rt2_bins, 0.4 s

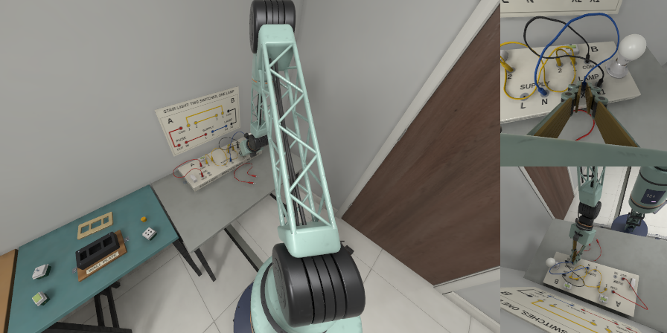R 783 -412 871, 64 -17 -75, -29 -96 -3, 11. Base. Camera 42 157 1631, 55 -47 -69, -65 -76 0

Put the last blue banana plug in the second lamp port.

0 129 127 132 126 123 128 255 128 128 128
